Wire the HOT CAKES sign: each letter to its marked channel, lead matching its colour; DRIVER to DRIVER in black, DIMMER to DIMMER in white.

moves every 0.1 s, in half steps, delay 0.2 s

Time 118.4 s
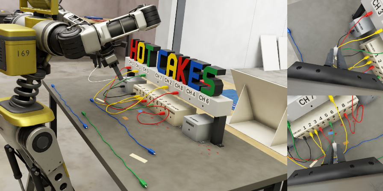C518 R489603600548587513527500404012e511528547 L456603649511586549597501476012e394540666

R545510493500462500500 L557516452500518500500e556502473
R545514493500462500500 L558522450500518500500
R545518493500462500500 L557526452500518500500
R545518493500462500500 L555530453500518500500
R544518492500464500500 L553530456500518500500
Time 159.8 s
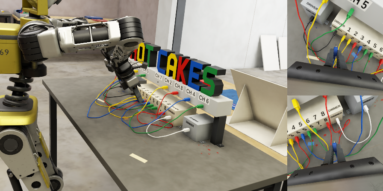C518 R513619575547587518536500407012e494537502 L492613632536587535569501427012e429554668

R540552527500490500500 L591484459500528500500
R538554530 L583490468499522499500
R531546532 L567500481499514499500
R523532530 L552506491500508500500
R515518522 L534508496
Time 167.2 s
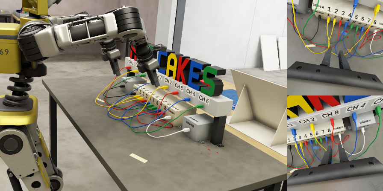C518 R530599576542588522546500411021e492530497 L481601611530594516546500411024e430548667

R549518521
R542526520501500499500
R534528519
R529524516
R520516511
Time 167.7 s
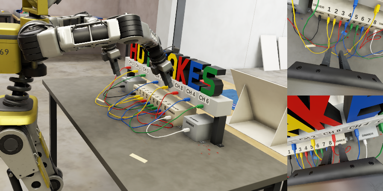C518 R543603582544587523546500411021e494536504 L481601611530594516546500411024e430548667

R513510507
hold
R501502501
R501500501
hold
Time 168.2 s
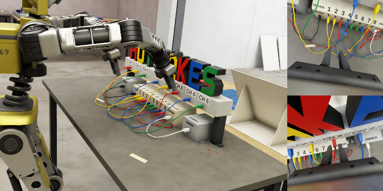C518 R546606583544587523546500411021e494539507 L481601611530594516546500411024e430548667

hold
hold
R507512504
R514522508
R514526508
R511520505
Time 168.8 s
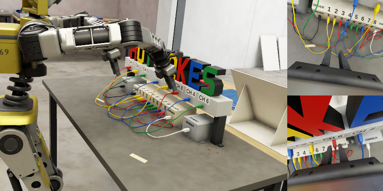C518 R547608584544587523546500411021e494541509 L481601611530594516546500411024e430548667

hold
hold
R500500500
R501500499500500500479
hold
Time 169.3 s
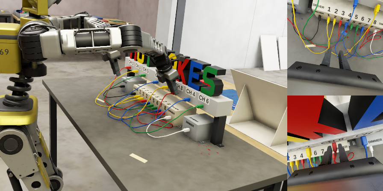C518 R549611585544587523546500411021e494544510 L481601611530594516546500411024e430548667

hold
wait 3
R506500503
R511500505
R517500508
R523500511 L501502501
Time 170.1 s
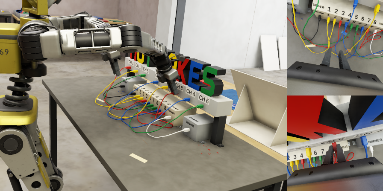C518 R549611585543587523546500411012e494544511 L480601611530594516546500411024e430548667

hold
R521500509503500494500
hold
hold
R510500501
R500500497
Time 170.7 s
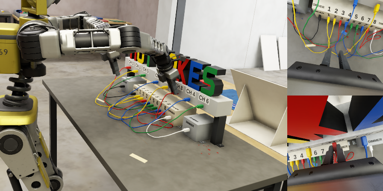C518 R549611585542588522546500411012e494545512 L480601611531594516546500411024e430548667

R496500496
hold
hold
R497500497500500500512
hold
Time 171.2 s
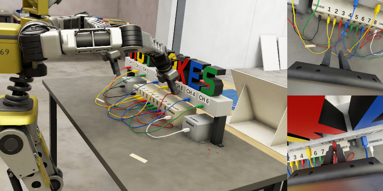C518 R549611585544587524546500411012e494544510 L481602612530594516546500411024e430548667

hold
hold
hold
R497494500
R491488497
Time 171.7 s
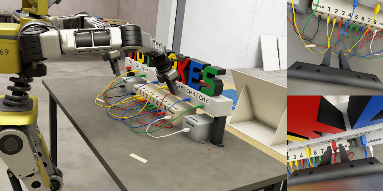C518 R549611585544587523546500411024e494543509 L481602612530594516546500411024e430548667

R480480489499500501500
R464476480497500503500
R445474470497500506500
R430476461496500507500
R419482451495500509500e493458446
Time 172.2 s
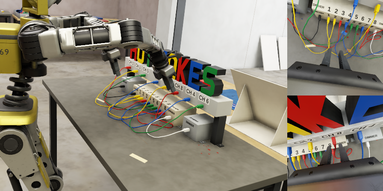C518 R541606581543588522546500411024e494537503 L481602612530594516546500411024e430548667

R418486441496500510500e490460444
R420492433495500511500
R424494426495500511500
R434496427493500510500
R446498435495500509500
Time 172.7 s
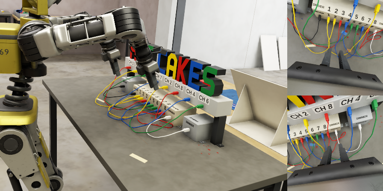C518 R520602565535592519547500411024e491528487 L481602612530594516546500411024e430548667

R463500454496500507500
R478500471497500506500
R490500485
hold
R499500499
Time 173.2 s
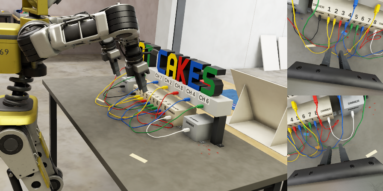C518 R511601554531594516547500412024e488527477 L481602612530594516546500411024e430548667

hold
hold
hold
hold
hold
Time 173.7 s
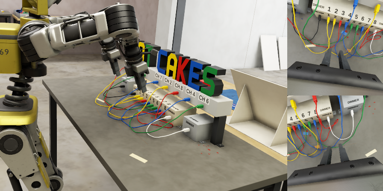C518 R511601554530594516547500412024e488527477 L481601612530594516546500411024e430548667

hold
hold
hold
hold
hold
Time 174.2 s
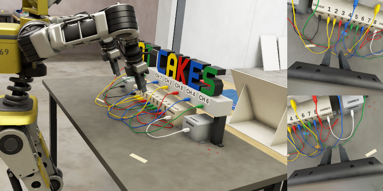C518 R511601554530594516547500412024e488527477 L481602612530594516546500411024e430548667

done
